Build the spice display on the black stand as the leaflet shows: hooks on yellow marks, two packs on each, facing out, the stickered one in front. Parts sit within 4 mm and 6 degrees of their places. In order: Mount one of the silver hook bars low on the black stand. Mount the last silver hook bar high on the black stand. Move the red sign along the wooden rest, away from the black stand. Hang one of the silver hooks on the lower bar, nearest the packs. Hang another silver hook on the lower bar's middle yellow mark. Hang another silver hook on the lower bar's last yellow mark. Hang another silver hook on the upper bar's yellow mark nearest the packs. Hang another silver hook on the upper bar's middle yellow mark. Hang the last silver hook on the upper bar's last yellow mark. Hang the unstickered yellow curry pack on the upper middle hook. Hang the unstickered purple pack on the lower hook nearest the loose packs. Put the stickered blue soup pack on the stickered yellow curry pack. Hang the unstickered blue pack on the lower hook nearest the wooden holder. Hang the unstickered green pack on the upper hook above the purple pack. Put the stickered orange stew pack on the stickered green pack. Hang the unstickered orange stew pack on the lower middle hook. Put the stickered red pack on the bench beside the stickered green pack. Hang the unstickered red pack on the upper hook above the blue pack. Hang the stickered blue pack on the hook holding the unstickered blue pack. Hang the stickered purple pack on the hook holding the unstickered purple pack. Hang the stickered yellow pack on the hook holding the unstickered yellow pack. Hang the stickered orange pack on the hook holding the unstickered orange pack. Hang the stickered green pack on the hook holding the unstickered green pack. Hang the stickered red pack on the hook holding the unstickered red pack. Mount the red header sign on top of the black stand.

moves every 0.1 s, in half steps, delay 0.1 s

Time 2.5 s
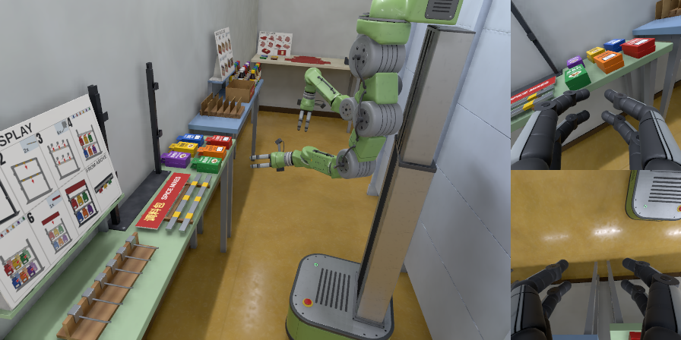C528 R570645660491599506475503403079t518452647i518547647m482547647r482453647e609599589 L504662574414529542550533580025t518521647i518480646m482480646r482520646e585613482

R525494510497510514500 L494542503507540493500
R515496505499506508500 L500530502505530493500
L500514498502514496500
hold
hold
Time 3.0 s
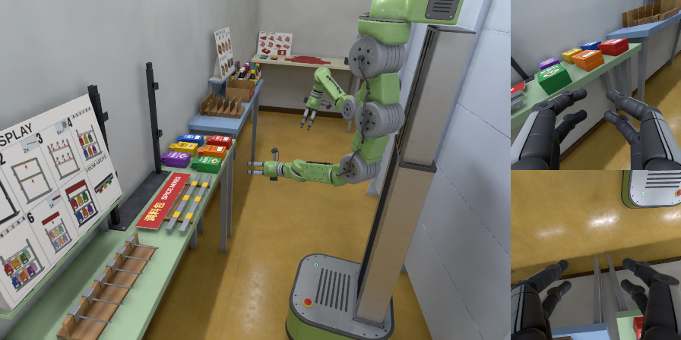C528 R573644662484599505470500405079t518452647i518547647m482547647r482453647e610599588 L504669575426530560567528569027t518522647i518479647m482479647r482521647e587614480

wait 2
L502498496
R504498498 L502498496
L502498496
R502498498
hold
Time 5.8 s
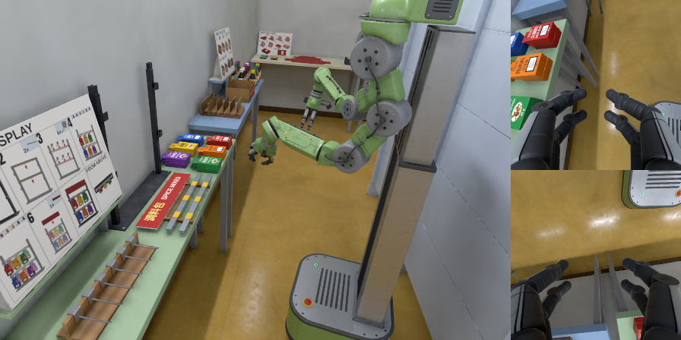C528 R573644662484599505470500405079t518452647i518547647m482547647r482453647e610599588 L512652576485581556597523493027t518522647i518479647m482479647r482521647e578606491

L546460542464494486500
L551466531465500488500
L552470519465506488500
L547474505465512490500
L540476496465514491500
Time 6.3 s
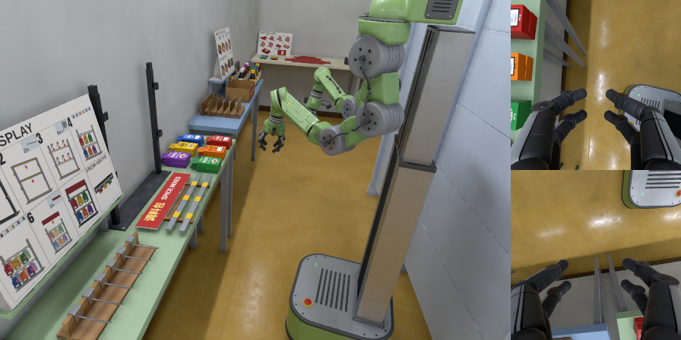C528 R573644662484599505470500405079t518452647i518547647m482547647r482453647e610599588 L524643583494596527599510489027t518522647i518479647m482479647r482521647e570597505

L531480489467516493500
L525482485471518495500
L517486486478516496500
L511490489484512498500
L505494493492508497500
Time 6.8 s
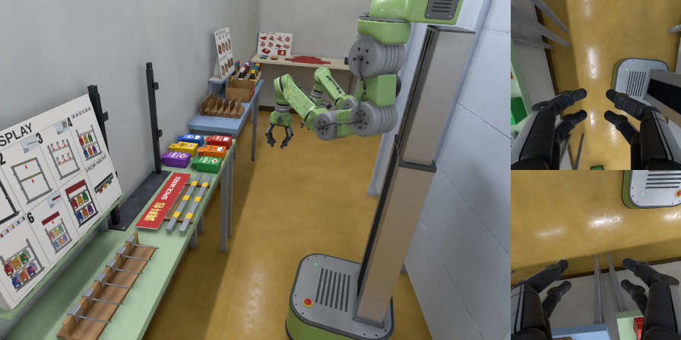C528 R573644662484599505470500405079t518452647i518547647m482547647r482453647e610599588 L530639580499600502596502474027t518522647i518479647m482479647r482521647e568591513

hold
hold
hold
Le503474494
Le503474494
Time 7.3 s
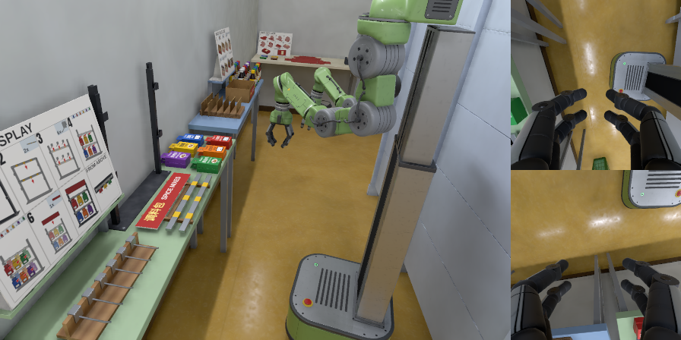C528 R573644662484599505470500405079t518452647i518547647m482547647r482453647e610599588 L530638580500600500596500471027t518522647i518479647m482479647r482521647e568589513

hold
hold
B504505502
B510514505
B516523508
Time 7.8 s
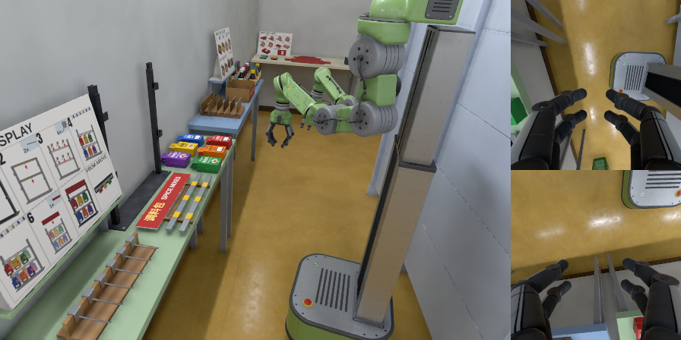C528 R572644661483598505470500404079t518452647i518547647m482547647r482453647e607599586 L530638579500600499596500472027t518522647i518479647m482479647r482521647e565587511

B521531511
B527539513
B532546516
L500500498 B535551517
B537554519
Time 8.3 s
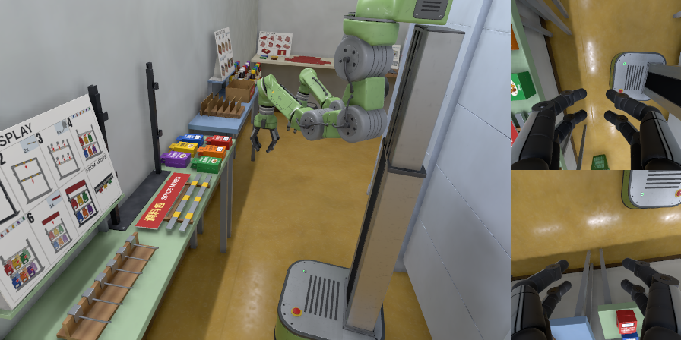C528 R546644643483599504475500403079t518452647i518547647m482547647r482453647e584599569 L508638559500600500597500476027t518522647i518479647m482479647r482521647e546588492

B538556519
B538556520
B537555519
B536553519
B534549517
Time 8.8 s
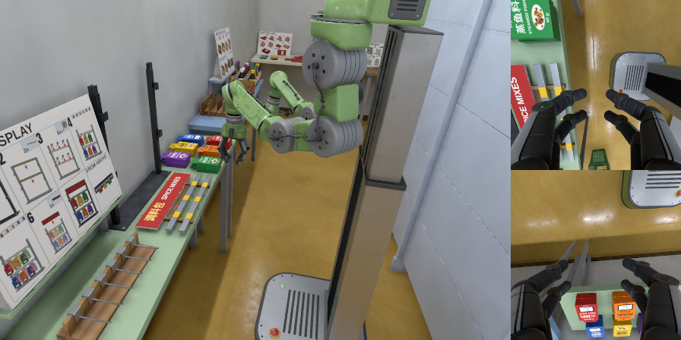C528 R511644615483599503482500402079t518452647i518547647m482547647r482453647e553599544 L478639529500600500599500483027t518522647i518479647m482479647r482521647e521587465

B530542515
B525536512
B519528510
R506500502 B514520507
B507510504
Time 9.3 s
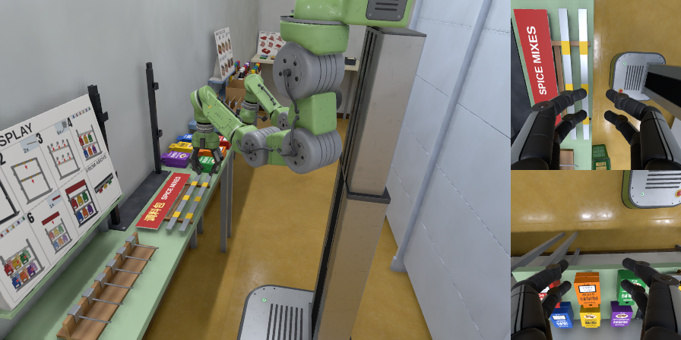C528 R487643594483599503487501401079t518452647i518547647m482547647r482453647e536599528 L459639506501600500599499488027t518522647i518479647m482479647r482521647e507587447

hold
hold
hold
hold
hold
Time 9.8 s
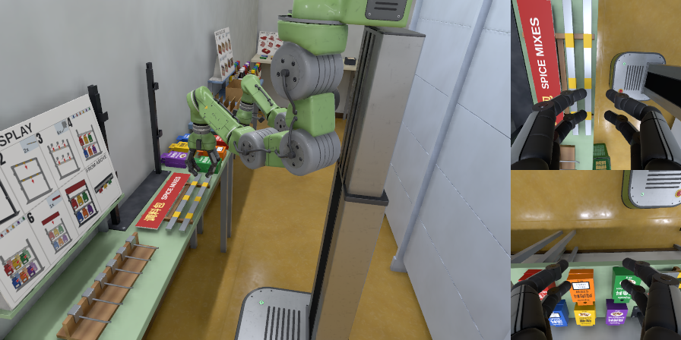C528 R487644594483599502487500401079t518452647i518547647m482547647r482453647e535599528 L459638506500600500599500488027t518522647i518479647m482479647r482521647e507587447

hold
hold
hold
hold
E493501
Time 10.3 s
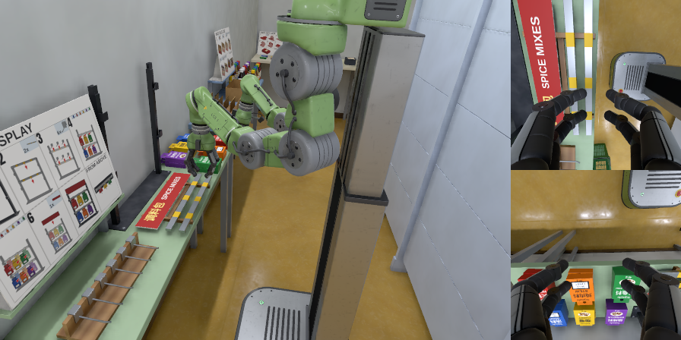C528 R486644594483599502487500401079t518452647i518547647m482547647r482453647e535599528 L458639505500600500599500488027t518522647i518479647m482479647r482521647e507587447

E475505
E456509
E451510
E464507
hold
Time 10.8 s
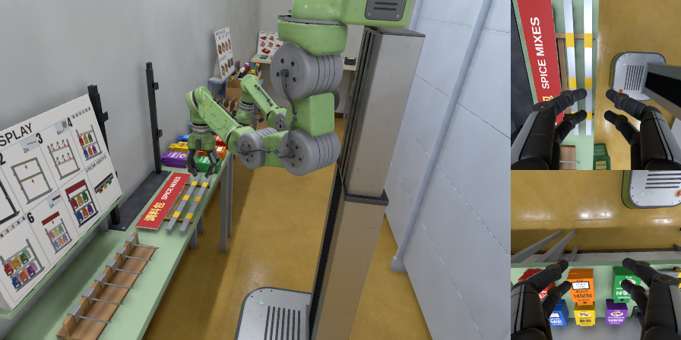C528 R486644594483599502487500401079t518452647i518547647m482547647r482453647e535599528 L458639505500600500599500488027t518522647i518479647m482479647r482521647e507587447

hold
hold
hold
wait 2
L496518499
L492538501
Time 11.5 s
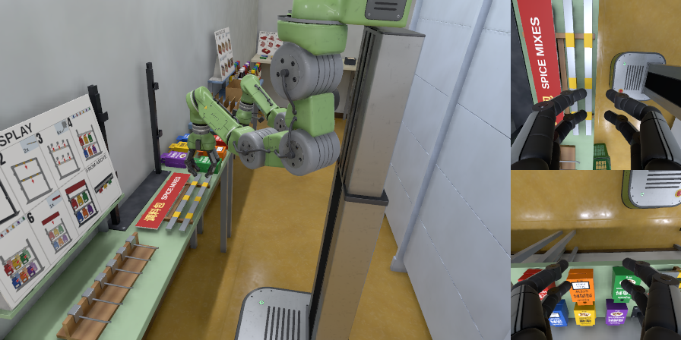C528 R486644594483599502487500401079t518452647i518547647m482547647r482453647e535599528 L458639506500600500599500488027t518522647i518479647m482479647r482521647e506588447

L488556504
L484562504500498502500
L488554500
L492538497502500502500
L497520496
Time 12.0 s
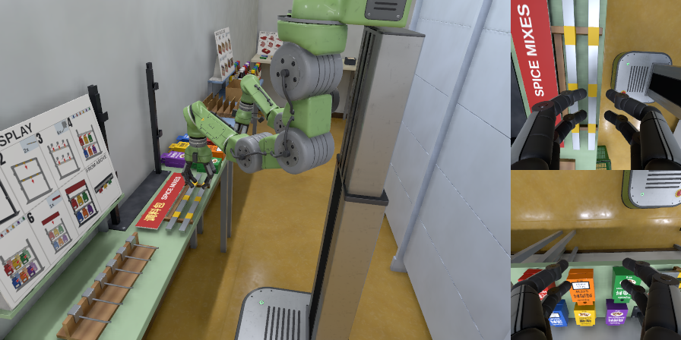C528 R486644594483599502487500401079t518452647i518547647m482547647r482453647e535599528 L455653506500600499599500489027t518522647i518479647m482479647r482521647e505592448

L502506498
hold
hold
L500518498
L497538496
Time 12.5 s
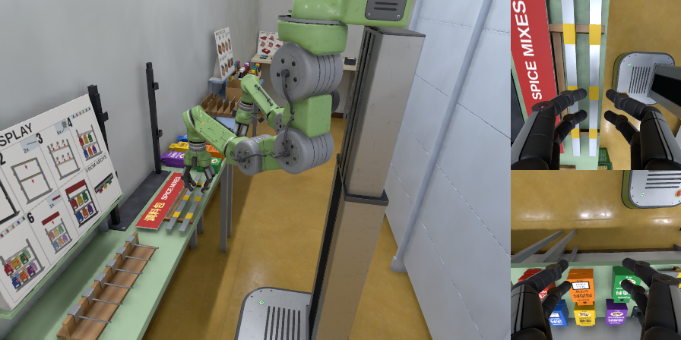C528 R486644594483599502487500401079t518452647i518547647m482547647r482453647e535599528 L454655507500600500599500489027t518522647i518479647m482479647r482521647e505593448

L497550494
L499548496
L501540496
L502528498
L502514500
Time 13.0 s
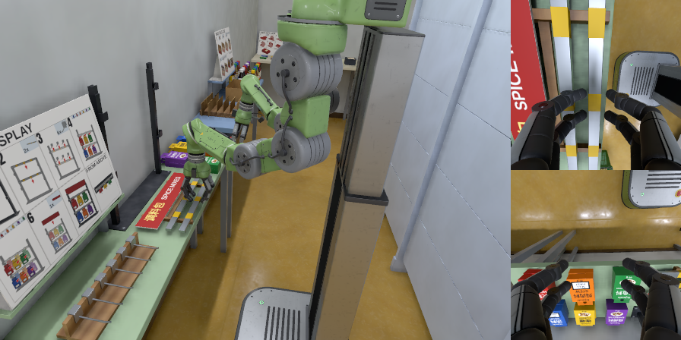C528 R486644594483599502487500401079t518452647i518547647m482547647r482453647e535599528 L454667506500600500599500489027t518522647i518479647m482479647r482521647e504596448

hold
hold
Lt500497500i500502500m500503500r500497500
Lt500492500i500505500m500505500r500495500
Lt500495500r500495500
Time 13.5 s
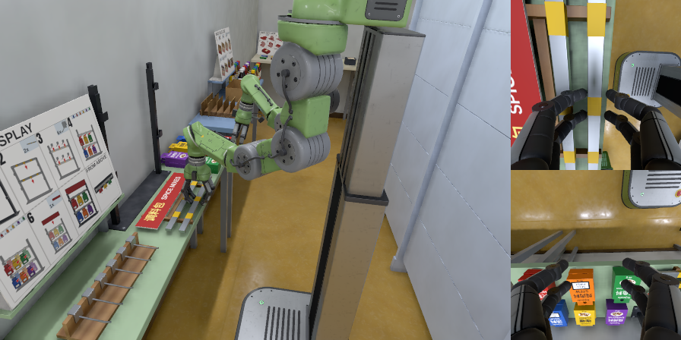C528 R486644594483599502487500401079t518452647i518547647m482547647r482453647e535599528 L454668506500600500599500489024t518520647i518480647m482480647r482520647e504597448

Lt500495500i500505500m500501500r500495500
L502498498t500500499i500501500m500499500r500495500
Lt500498499i500502499m500502499r500498499
Lt500490496i500515494m500516494r500486494
Lt500481492i500528486m500528487r500474487
L500494498t500476488i500535480m500535481r500467481
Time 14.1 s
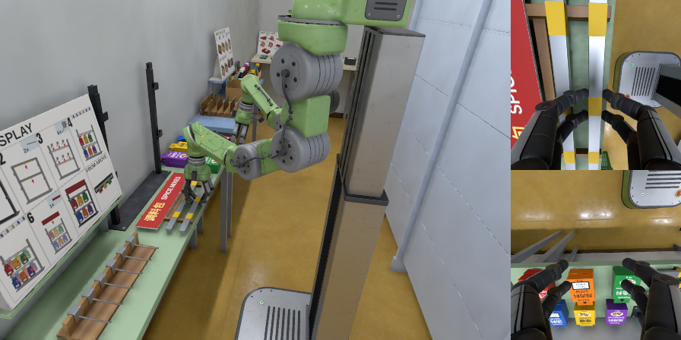C528 R486644594483599502487500401079t518452647i518547647m482547647r482453647e535599528 L454668506500600500599500489015t518515646i518484646m482484646r482515646e504597448

L500476498i500534481m500533482r500467481
L500452500
L498428500501500506500
L492414501502500512500
L482426502503500522500
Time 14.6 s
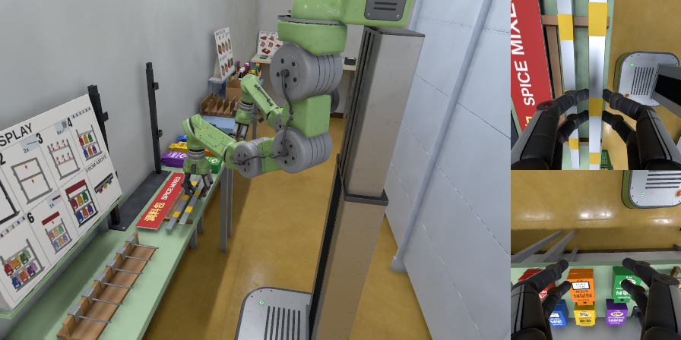C528 R486644594483599502487500401079t518452647i518547647m482547647r482453647e535599528 L453657506497600501599503489014t518514646i518485646m482485646r482514646e506593447

L472448504502500532500
Re500498500 L466460505503500538500e521518489
L466462505505500538500
L468464504505500538500
L468466504505500540500
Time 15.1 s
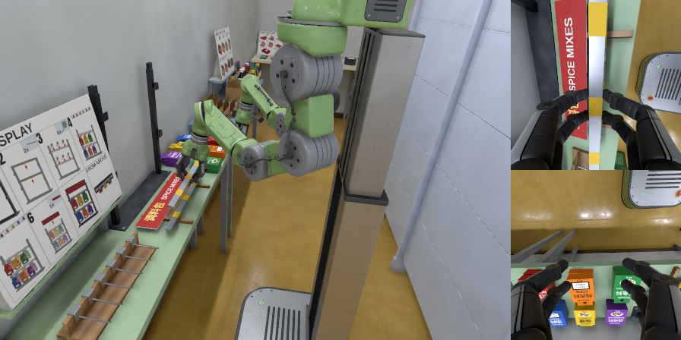C528 R486644594483599502487500401079t518452647i518547647m482547647r482453647e535599528 L444644508468595504594533489014t518514646i518485646m482485646r482514646e511597444

L468466504505500540500
L468466504503502540500
L468468504503502540500
L470470504505500540500
L474472503505500540500
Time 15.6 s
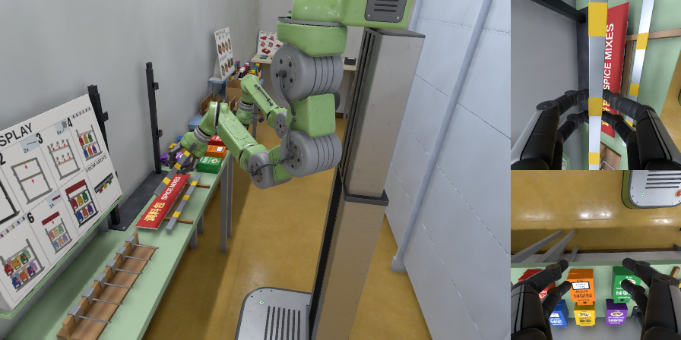C528 R486644594483599502487500401079t518452647i518547647m482547647r482453647e535599528 L434635510437577508577563491014t518514646i518485646m482485646r482514646e515601440

L476472503505500540500
L476474501505500540500
L476476501505502540500
L478478501505502540500
L480478501505500540500
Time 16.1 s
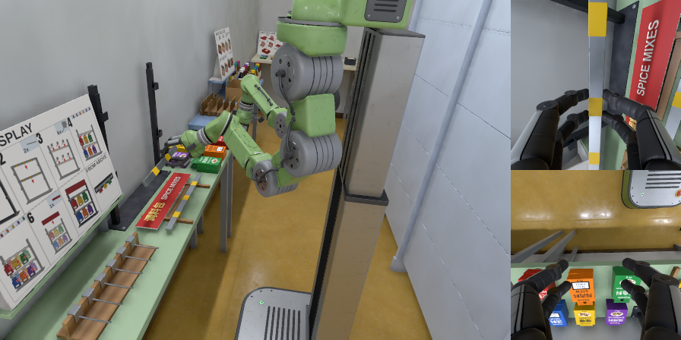C528 R486644594483599502487500401079t518452647i518547647m482547647r482453647e535599528 L425627511413547511547588494014t518514646i518485646m482485646r482514646e518605437

L480478501505500540500
L478478501505500540500
L478480501505500538500
L476480501505502538500
L462482503505502536500
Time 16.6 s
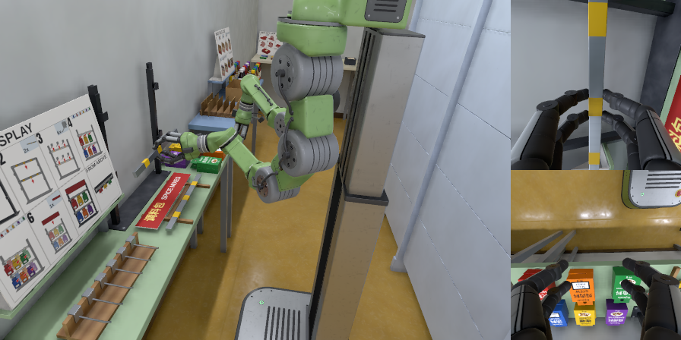C528 R486644594483599502487500401079t518452647i518547647m482547647r482453647e535599528 L419622512402518512517598498014t518514646i518485646m482485646r482514646e518608437

L446486503504500530500
L446492503502500518500
L456498502
L476498499
hold
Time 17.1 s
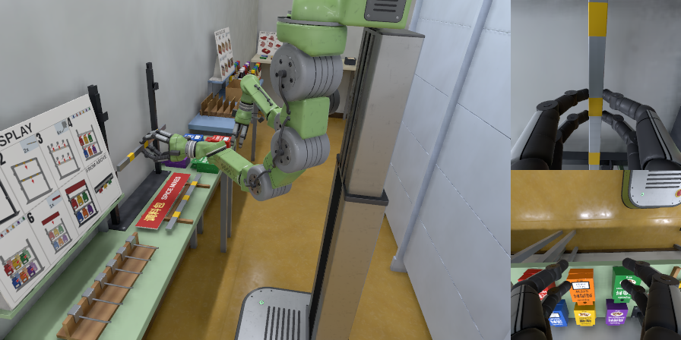C528 R486644594483599502487500401079t518452647i518547647m482547647r482453647e535599528 L407619513401500513500600500014t518514646i518485646m482485646r482514646e513609442

hold
hold
hold
L486504500
L474510501500502498500
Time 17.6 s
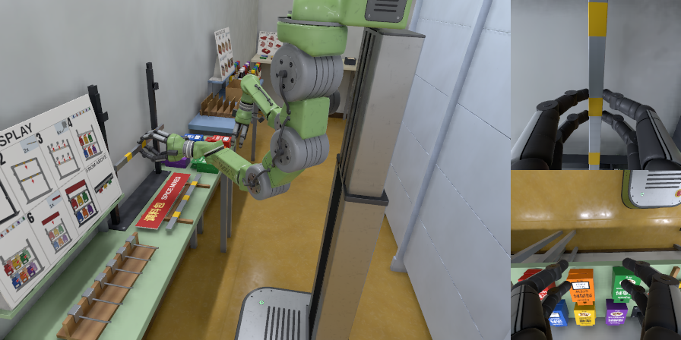C528 R486644594483599502487500401079t518452647i518547647m482547647r482453647e535599528 L406619513401500513500600500014t518514646i518485646m482485646r482514646e512608443

L478516501
L494522499
L502526498
L504522497
L502512498
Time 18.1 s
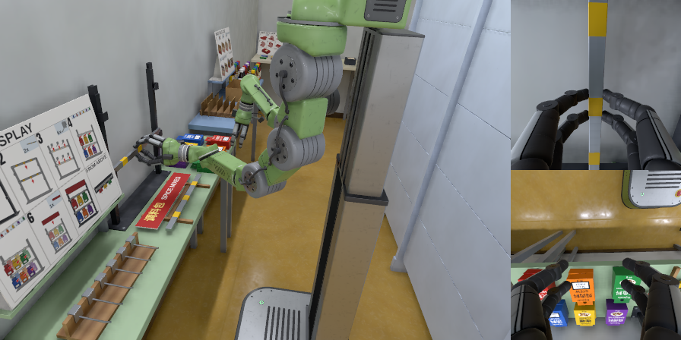C528 R486644594483599502487500401079t518452647i518547647m482547647r482453647e535599527 L403625514401501513501600500014t518514646i518485646m482485646r482514646e510608445

L502504498
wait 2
Lt500482492i500526488m500525489r500474487
Lt500494498i500509497m500509497r500491497
Lt500501500i500499500m500499500r500501500
Lt500501500r500501500
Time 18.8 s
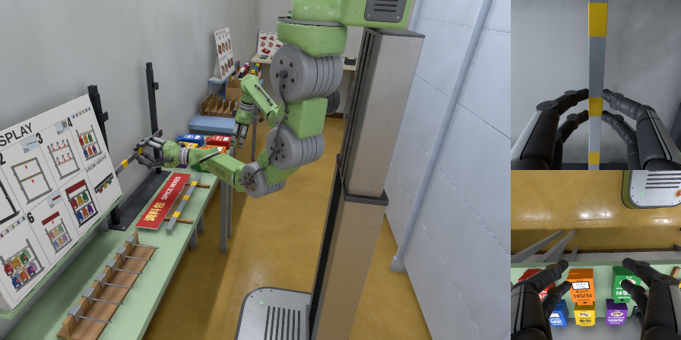C528 R486644594483599502487500401079t518452647i518547647m482547647r482453647e535599527 L403626514401501514501600500016t518516646i518484646m482484646r482516646e510609445

Lt500501500i500498500m500498500r500501500
Lt500501500i500498500m500498500r500501500
L502500498t500505500i500495500m500495500r500505500
Lt500506499r500506499
Lt500505500r500505500
L502498498t500502500r500502500
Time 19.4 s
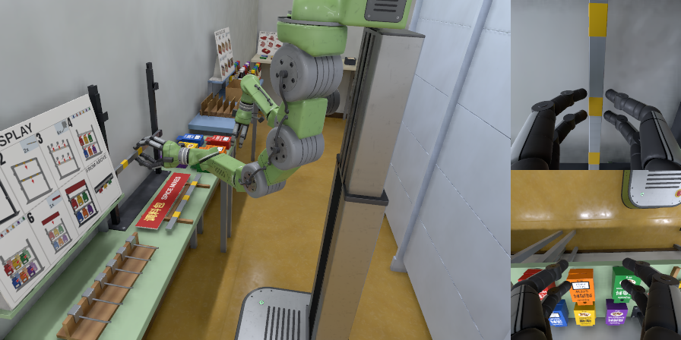C528 R486644594483599502487500401079t518452647i518547647m482547647r482453647e535599528 L403627514401501514501600500029t518523646i518478646m482478646r482522646e510609445

L506498497i500499500m500499500
L526498495
L547500492500500498500
L557500490498498486500
L555500491499498474500
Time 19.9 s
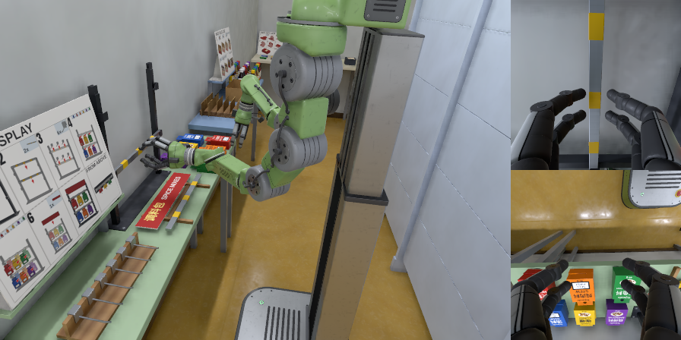C528 R486644594483599502487500401079t518452647i518547647m482547647r482453647e535599528 L411627513401505513505600499030t518523646i518477646m482477646r482523646e514610441

L547502492497500466500
L537502493495500462500
L534502495495498460500
L534504495495498460500
L534504495495500460500
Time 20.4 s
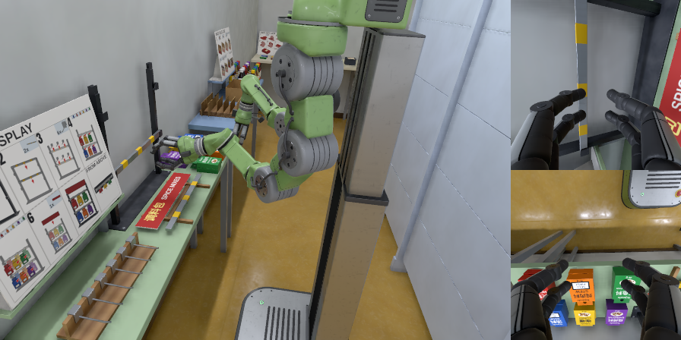C528 R486644594483599502487500401079t518452647i518547647m482547647r482453647e535599528 L421629511408538512538593495030t518523646i518477646m482477646r482523646e518607437

L533502494495500460500
L533504494495500460500
L531506494496498458500t500498500i500501500m500501500r500499500
L529508494496498458500t500497499i500505499m500505499r500495499
L527510492495498460500t500499500i500501500m500501500r500499500
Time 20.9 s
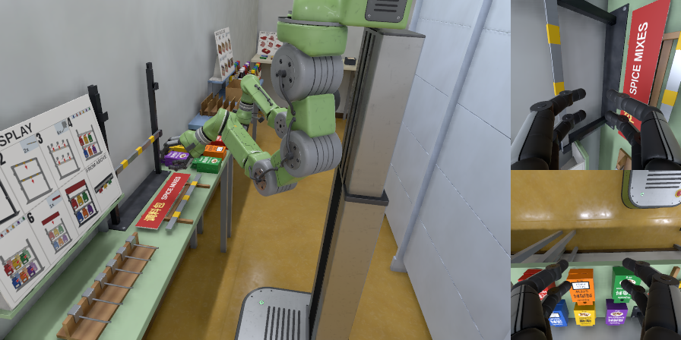C528 R486644594483599502487500401079t518452647i518547647m482547647r482453647e535599528 L430632510428568510568573492027t518522646i518478646m482478646r482521646e516602439

L525514493495498460500t500497499i500505499m500504499r500495499
L523516493495498460500t500501501i500499501m500499501r500501501
L521518493494500458500
L521520491494500458500m500498501
L519520491495498460500
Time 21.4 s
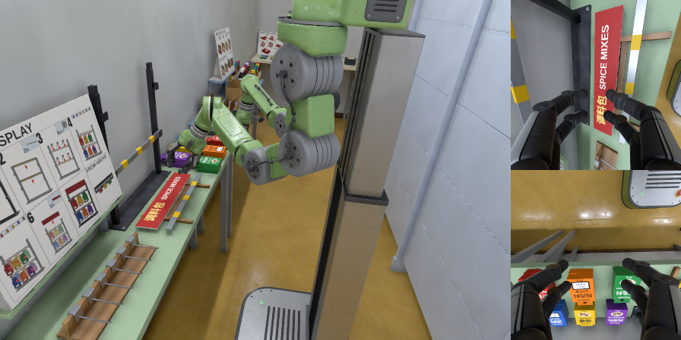C528 R486644594483599502487500401079t518452647i518547647m482547647r482453647e535599528 L437637509457590506589544489026t518522647i518479647m482479647r482521647e510596445

L519520493495498460500i500499500r500501500
L519520493497498460500
L521524491497500460500
L515540494495500462500
L507556495496500468500
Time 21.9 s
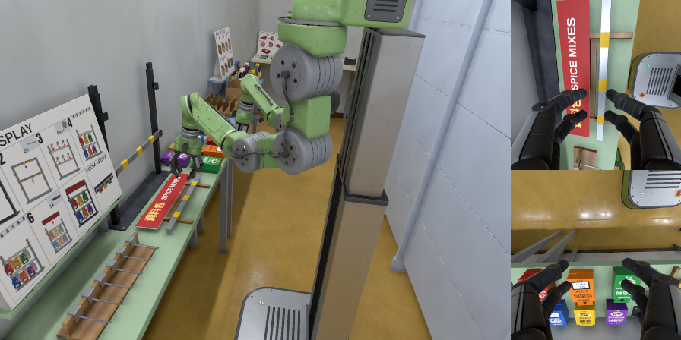C528 R486644594483599502487500401079t518452647i518547647m482547647r482453647e535599527 L443645507491600501599510489027t518522647i518478647m482479647r482521647e501590450

L499556496497500480500
L496544499501500492500
L496524499
hold
hold
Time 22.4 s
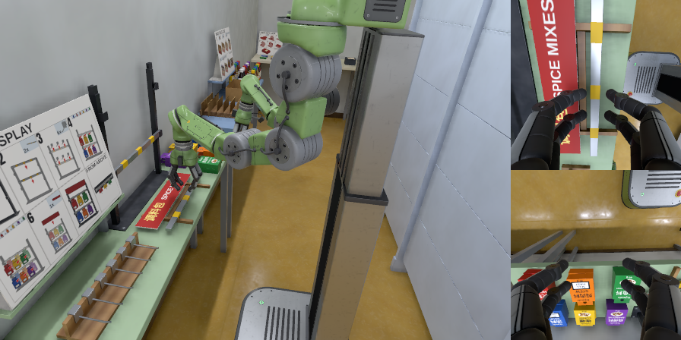C528 R486644594483599502487500401079t518452647i518547647m482547647r482453647e535599527 L443655507500600500599500489027t518522647i518478647m482479647r482521647e497591452

hold
L500518500500500500500
L500538500
L500550498
L502550498500500500500
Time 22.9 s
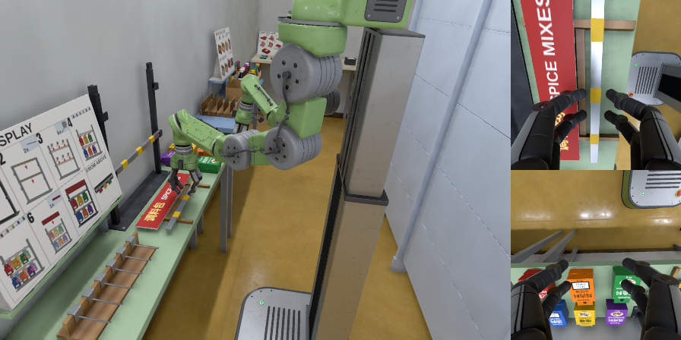C528 R486644594483599502487500401079t518452647i518547647m482547647r482453647e535599527 L442662507500600500599500489027t518522647i518478647m482479647r482521647e496593453

L502540498
L502528498
L502514498
hold
hold
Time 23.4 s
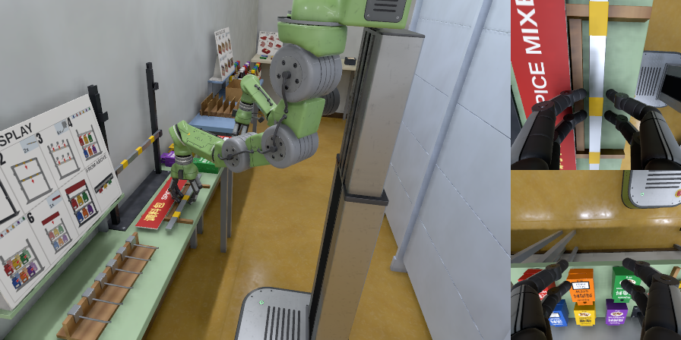C528 R486644594483599502487500401079t518452647i518547647m482547647r482453647e535599527 L442669507500600500599500489027t518522647i518478647m482479647r482521647e496594453

Lt500497500i500503500m500503500r500497500
Lt500494500i500505500m500505500r500494500
Li500505500m500505500
Lt500494500i500505500m500505500r500494500
Lt500495500i500506500m500501500r500494500
Lt500491496i500513495m500513495r500487495
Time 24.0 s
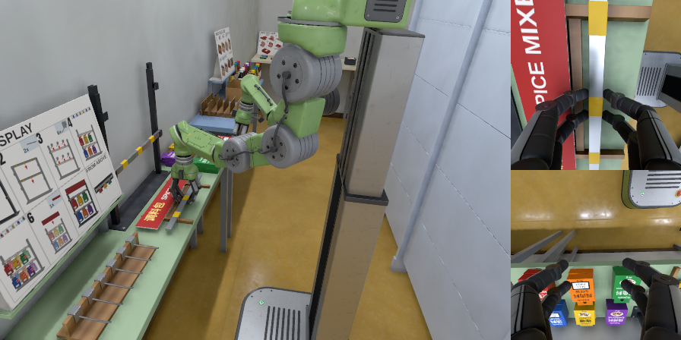C528 R486644594483599502487500401079t518452647i518547647m482547647r482453647e535599527 L442669507500600500599500489017t518516647i518483647m482483647r482516648e496594453

Lt500483491i500525487m500526487r500475487
Lt500479489i500531483m500531483r500470483
L500494498t500481490i500529485m500529485r500473485
L500474498t500478489i500532483m500532483r500470483
L502450500i500533482m500533482r500468482
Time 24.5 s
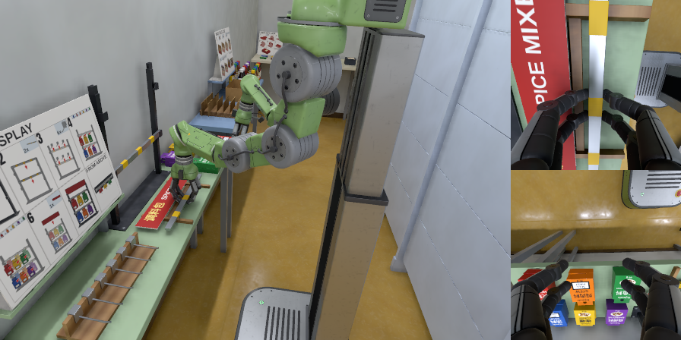C528 R486644594483599502487500401079t518452647i518547647m482547647r482453647e535599527 L442667507500600500599500489014t518514646i518484646m482484646r482514646e496594453

L500424500501500504500t500477488i500533481m500534481r500468481
L498408498501500510500
L492404501503500522500
L490410501502500532500
L488414502503500536500
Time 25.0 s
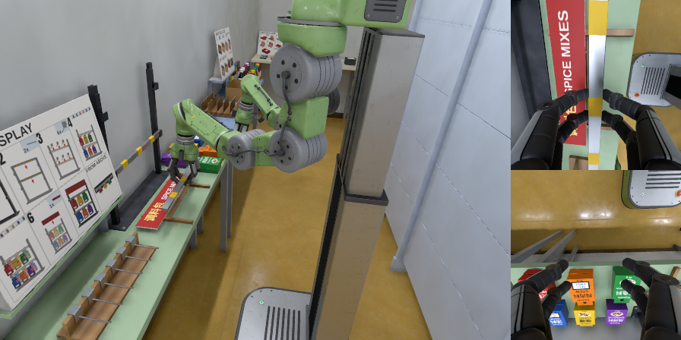C528 R486644594483599502487500401079t518452647i518547647m482547647r482453647e535599527 L440645508485599502598515489014t518514646i518484646m482484646r482514646e502591450

L486418504505500538500
L484420504505500538500
L486422502503500538500
L486420502503500540500
L486422502503500540500
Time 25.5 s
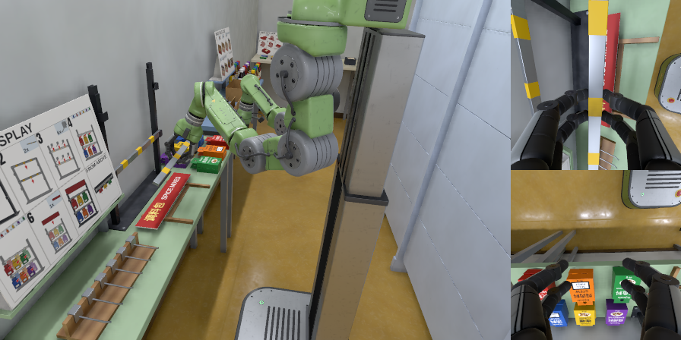C528 R486644594483599502487500401079t518452647i518547647m482547647r482453647e535599528 L435623509452588506587548490014t518514646i518485646m482484646r482514646e509592446

L484424502505500540500
L484428502505500538500
L484432502505500538500
L482434502505500540500
L482436502503500540500
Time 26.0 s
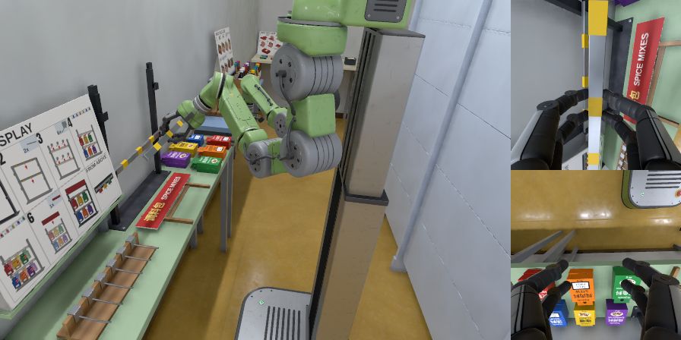C528 R486644594483599502487500401079t518452647i518547647m482547647r482453647e535599528 L429604510425565509565576493014t518514646i518485646m482484646r482514646e513594444

L482436500503500540500
L482438500505502540500
L480440501505502540500
L478442501505500540500
L478442501505500540500
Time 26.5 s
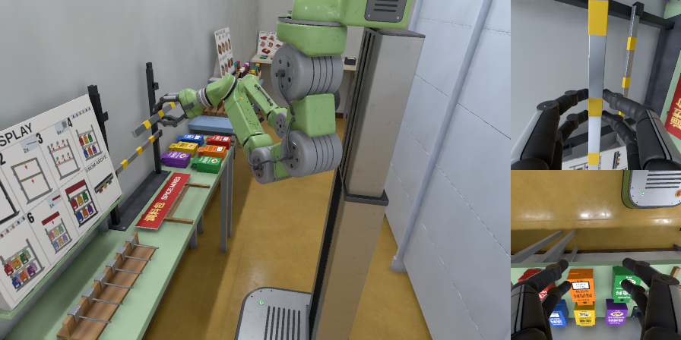C528 R486644594483599502487500401079t518452647i518547647m482547647r482453647e535599528 L422585511406531512531595496014t518514646i518485646m482484646r482514646e515597443

L480442501505500540500
L478444499505500538500
L462450501505500534500
L446460503504502530500
L446478503502502518500
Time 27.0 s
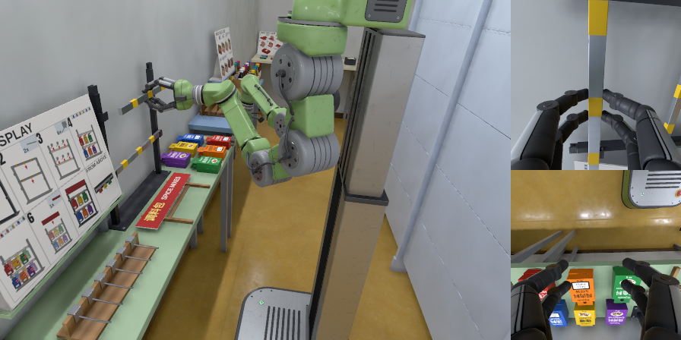C528 R486644594483599502487500401079t518452647i518547647m482547647r482453647e535599528 L413573513401504513504600499014t518514646i518485646m482484646r482514646e513599444

L456494502501500508500
L476500499
hold
hold
hold
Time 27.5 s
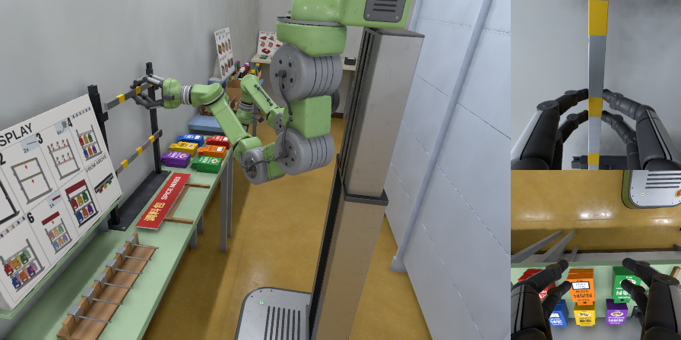C528 R486644594483599502487500401079t518452647i518547647m482547647r482453647e535599527 L407572513401500513500600500014t518514646i518485646m482484646r482514646e510599446

L502498498
hold
L492500499
L478504499502500498500
L476510499
